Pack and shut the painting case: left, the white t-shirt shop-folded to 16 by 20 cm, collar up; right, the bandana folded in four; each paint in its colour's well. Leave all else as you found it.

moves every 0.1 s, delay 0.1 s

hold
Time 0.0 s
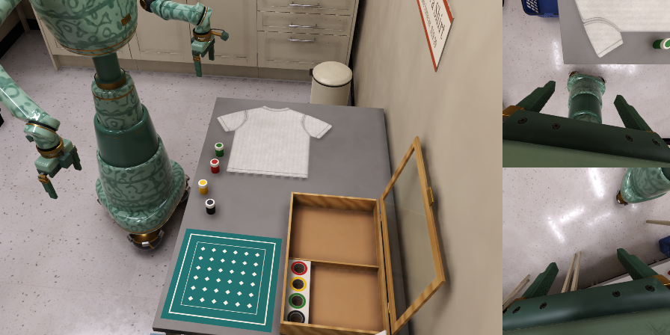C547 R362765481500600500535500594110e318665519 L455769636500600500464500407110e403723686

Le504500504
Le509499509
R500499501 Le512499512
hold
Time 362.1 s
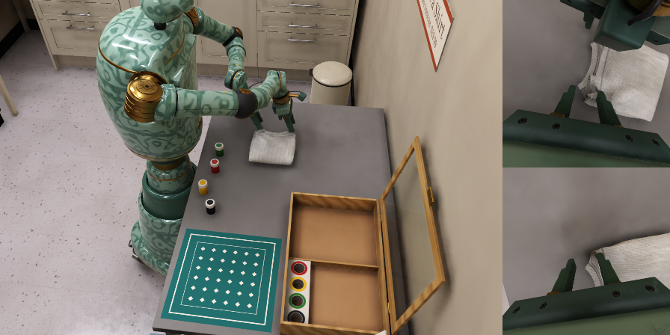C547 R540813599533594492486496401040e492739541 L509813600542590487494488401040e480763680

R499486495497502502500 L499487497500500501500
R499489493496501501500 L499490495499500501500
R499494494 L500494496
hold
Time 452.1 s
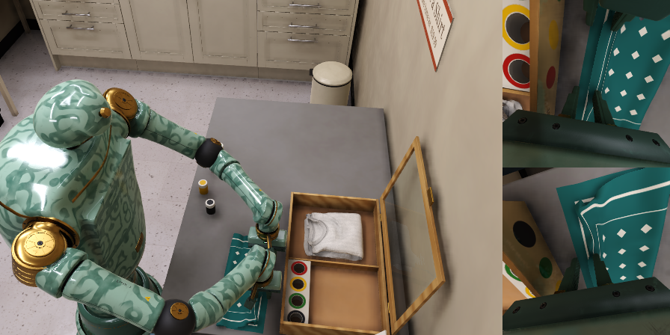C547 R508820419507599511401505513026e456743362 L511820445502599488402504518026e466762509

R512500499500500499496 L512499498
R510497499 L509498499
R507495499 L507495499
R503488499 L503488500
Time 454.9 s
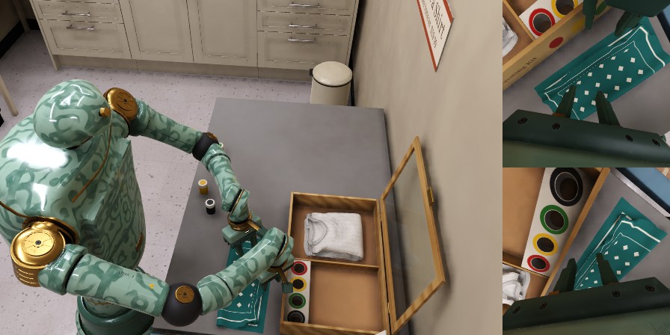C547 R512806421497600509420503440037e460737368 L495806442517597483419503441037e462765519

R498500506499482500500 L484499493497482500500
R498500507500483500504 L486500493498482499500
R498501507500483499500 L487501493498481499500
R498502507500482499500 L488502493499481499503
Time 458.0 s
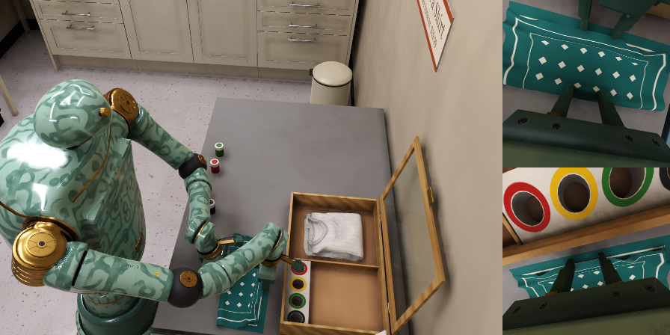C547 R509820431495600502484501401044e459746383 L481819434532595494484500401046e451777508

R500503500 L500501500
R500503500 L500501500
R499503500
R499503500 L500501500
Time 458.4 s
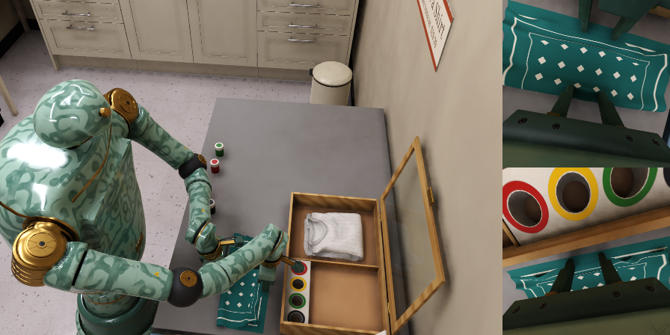C547 R509821431495600502484501401044e458747384 L481820434532595494484500401046e451777508

hold
hold
hold
L500500500
R499503500499500500500 L500501500
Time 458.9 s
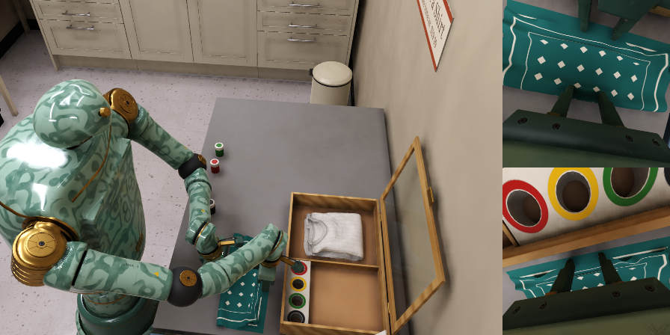C547 R509821431495600501484501401044e458747384 L481821433532595494484500401046e451777508

R499502500 L501502500
hold
hold
L500501500
R499503500
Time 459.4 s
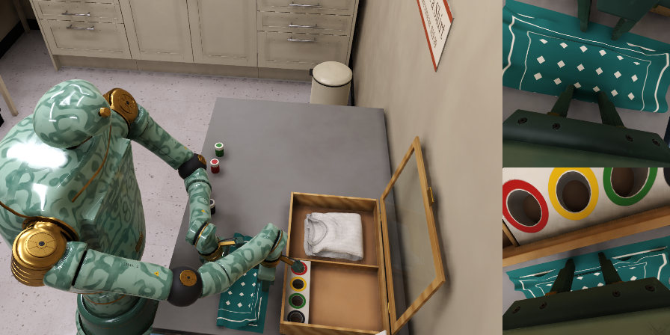C547 R509821431496600501484500401044e458747384 L481821433532595495484500401046e451777508

L500502500
L501502500
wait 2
R499502500500500501495 L500502500500500500495
hold
R500503500500500501490 L500502500501500500493
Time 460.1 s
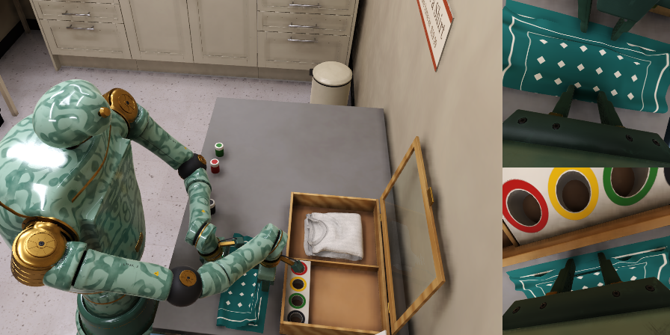C547 R509821431495600501484500401039e458747384 L481821433532594495484500401041e451777508

hold
hold
R499502499
R499502499500500500497 L501502500500500500496
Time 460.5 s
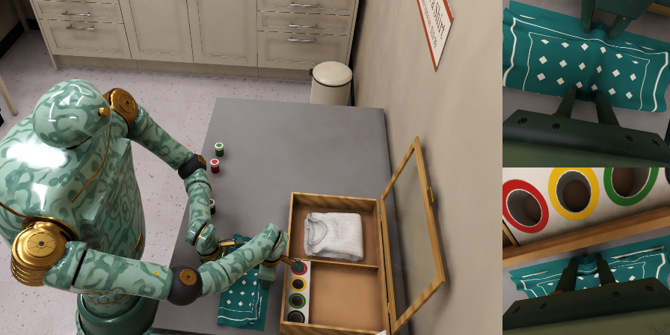C547 R509821431495600501484500401033e458747385 L481821433532594495484501401036e451777507

hold
R500503500 L500502501
hold
R500502500500500500496 L500503501500500500495
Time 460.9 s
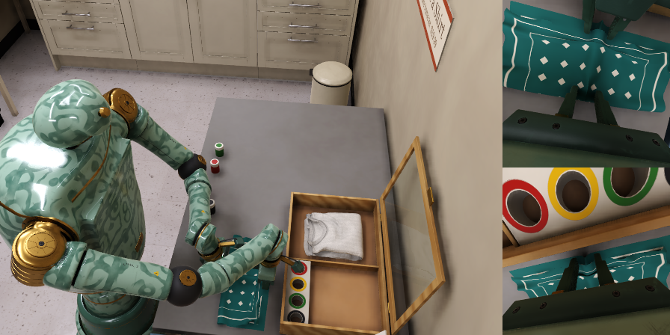C547 R509821431495600501484500401030e458747385 L481821433533594495484500401032e451777507

hold
hold
R499503500
R499503500500500500495 L500502501501500500495
hold
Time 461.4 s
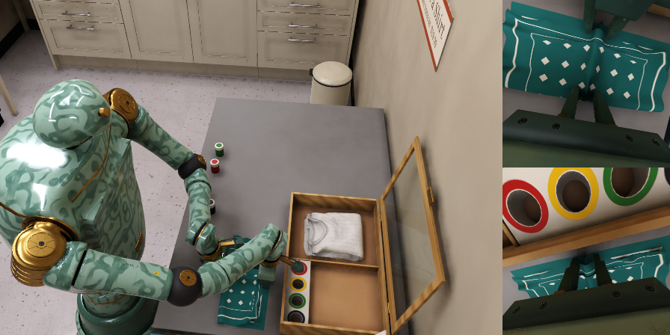C547 R509821431495600501484500401026e458747384 L481821433533594495483500401027e451777508

hold
R500502499 L500503500
R500502499500500501495 L500503500500500500496
R500503500
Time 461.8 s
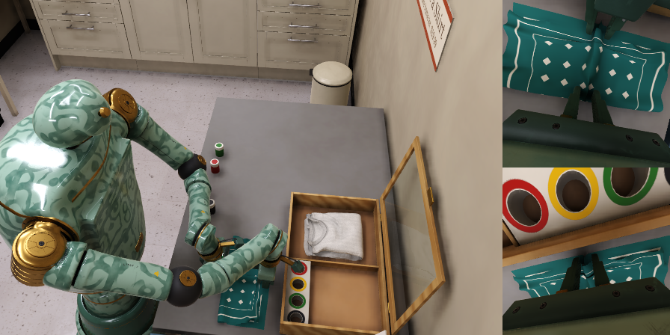C547 R509821431495600501484500401017e458747384 L481821433533594495483501401018e451777507

L500502501
hold
R500502500500500500496 L501503501500500501495
hold
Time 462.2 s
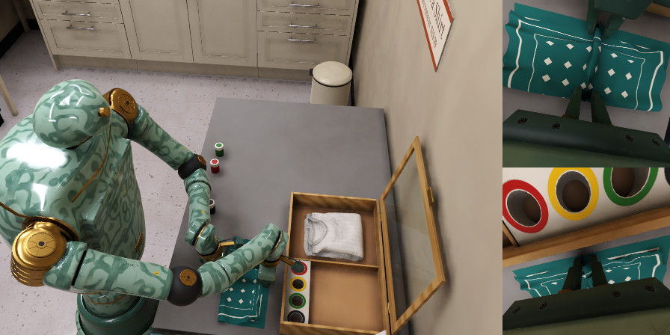C547 R509821431495600501484500401013e458747385 L481821433533594495483500401014e451777507

L500502501
R499503499
R499503500500500500496 L500502501501500500496
L500503501
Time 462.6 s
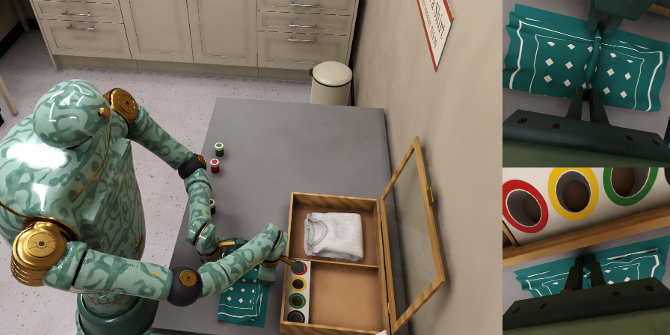C547 R509821431495600501484500401009e458747384 L481821433532594495483500401009e451777507

R500503500500500500497
hold
R500502499500500501504 L500502500500499500497
hold
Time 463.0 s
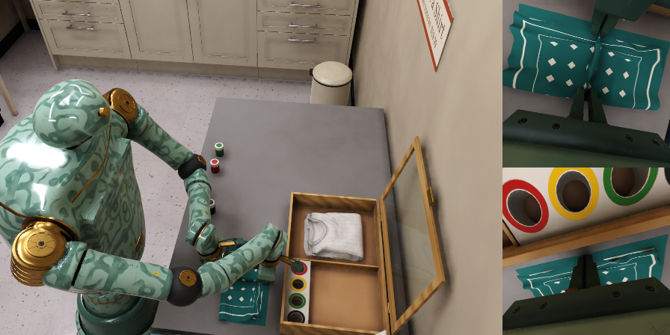C547 R509821431495600501484500401004e458747384 L481821433533594495483501401004e451777507

R500503500 L500503501500500500504
hold
L500502500
hold
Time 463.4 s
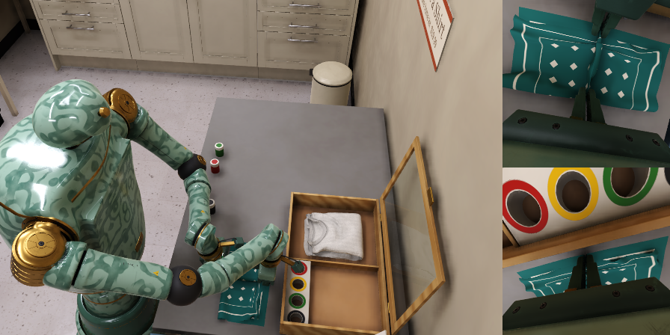C547 R509821431495600501484500401005e458747385 L481821433533594495484501401005e451777507

hold
R499502500 L500503500
hold
hold
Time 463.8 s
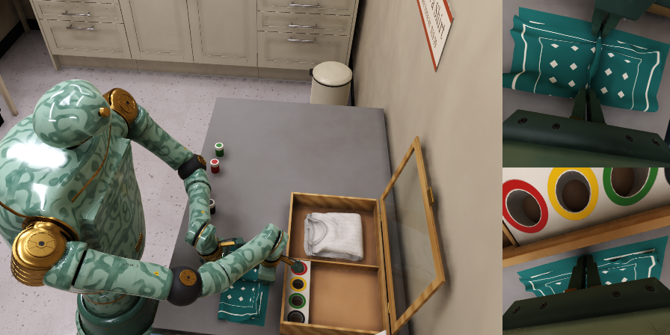C547 R509821431495600501484500401005e458747385 L481821433533594495484501401005e451777507

R500503500 L500502500
hold
hold
hold
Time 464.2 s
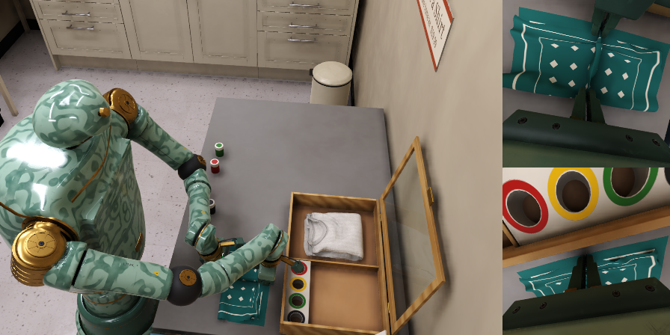C547 R509821431495600501484500401005e458747385 L481821433533594495484501401005e451777507

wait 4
R499502500 L500503500
hold
R500503500
L500502500
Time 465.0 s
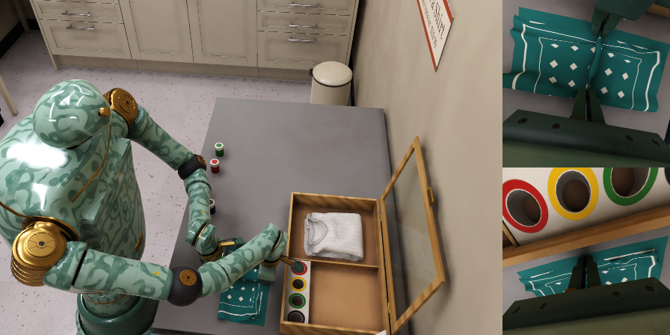C547 R509821431495600501484500401005e458747385 L481821433533594495484501401005e451777507

hold
hold
hold
hold
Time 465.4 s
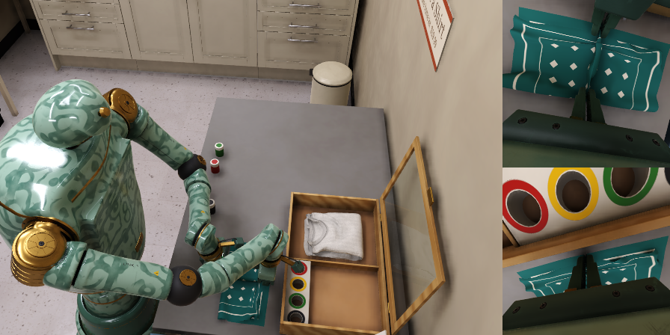C547 R509821431495600501484500401005e458747385 L481821433533594495484501401005e451777507

R500502500
hold
L500503500
R499503500
L500502501
hold
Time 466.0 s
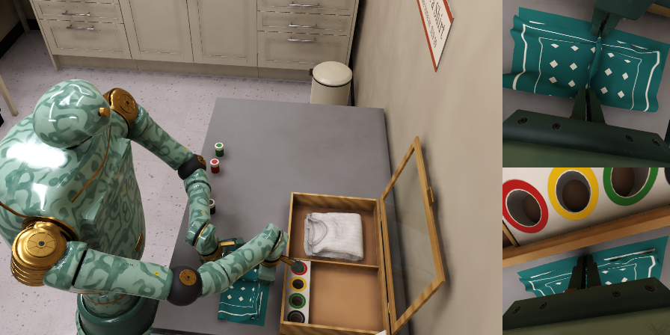C547 R509821431495600501484500401005e458747385 L481821433533594495484501401005e451777507

hold
L500503500
hold
R500502500
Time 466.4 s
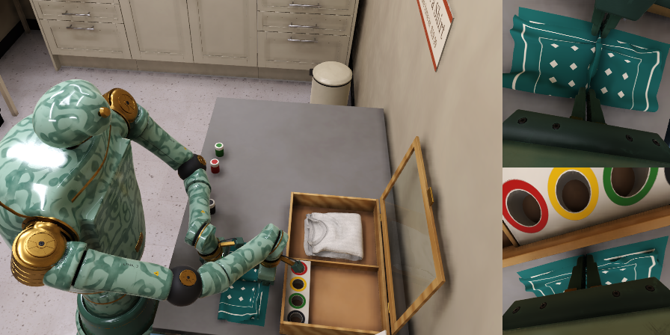C547 R509821431495600501484500401005e458747385 L481821433533594495484501401005e451777507

L500502500
R500503500
hold
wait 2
L500503500
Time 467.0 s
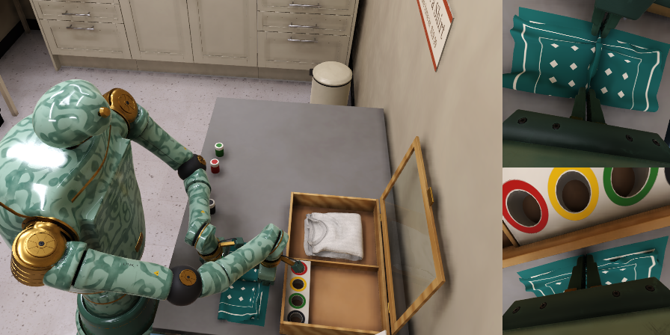C547 R509821431495600501484500401005e458747385 L481821433533594495484501401005e451777507

R499502500
hold
R500503500 L500502500
hold
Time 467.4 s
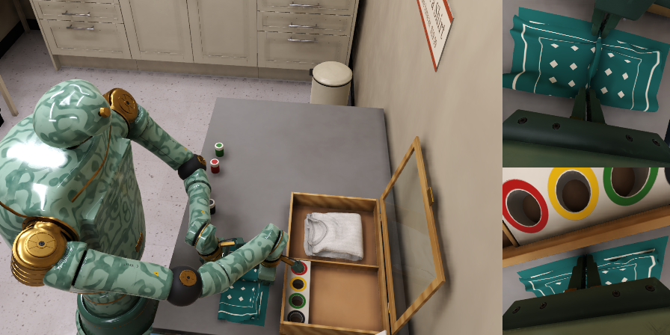C547 R509821431495600501484500401005e458747385 L481821433533594495484501401005e451777507

hold
hold
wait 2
R500502499500500500495 L500503500500500500495
hold
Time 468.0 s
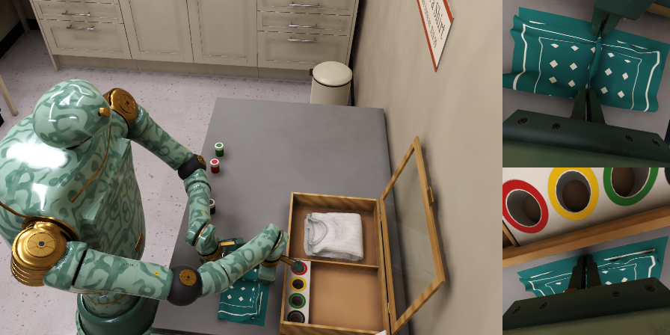C547 R509821431495600501484500401003e458747385 L481821433533594495484501401005e451777507

hold
R500503500 L500502501
hold
hold
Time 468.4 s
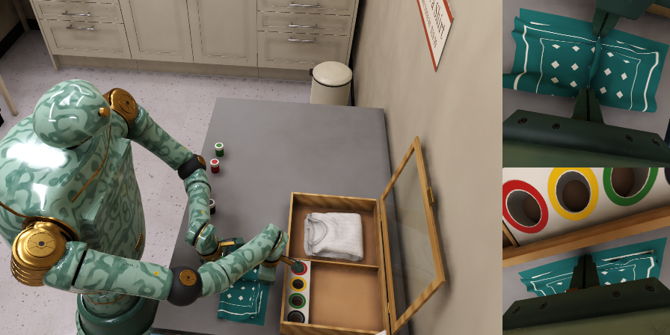C547 R509821431495600501483500401002e458747385 L481821433533594495484501401002e451777507

hold
L500503500
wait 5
R499500500 L500500501
R499497500 L500497500
R500492500 L501492500
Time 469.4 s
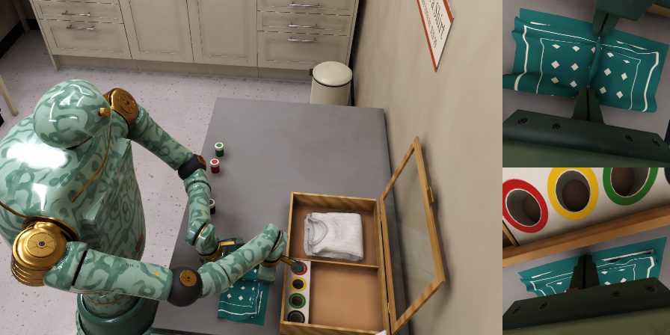C547 R509821431495600501484500401002e458747384 L481821433533594495484501401002e451777507

R500486500 L500487500
R499483500 L499483500
R499481499 L500481500
R500479500 L500480500
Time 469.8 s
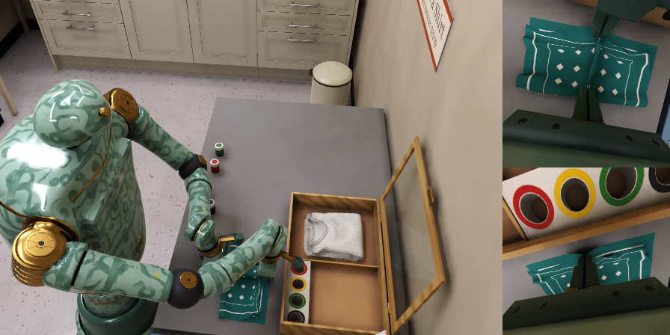C547 R509815431495600501484500401002e459745382 L481815433533594495484501401002e452776507

R500478500 L500479500
R500478500 L500479500
R499479501 L500479499
R499479500 L500478499
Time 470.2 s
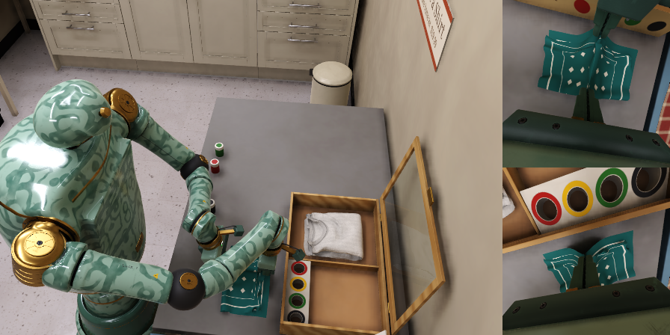C547 R509806431495600501484500401002e461741379 L481806433533594495484500401002e453775505

R500478500 L500479500e510492496
R500478500 L501479500e512489497
R500479500 L501479500e516484499
R501479500 L501478500e522477501
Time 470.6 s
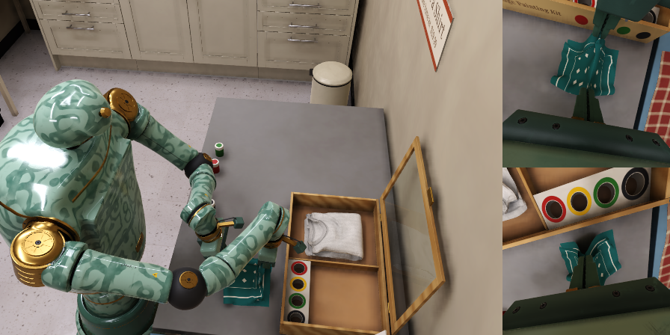C547 R509797431495600501484500401002e462736377 L482797433533594495484501401002e457772504

R501479500 L501479500e525473503
R501478500 L501479500500500501500e524470503
R500478500 L500478500e522468503
R500479500 L500479499e520468502
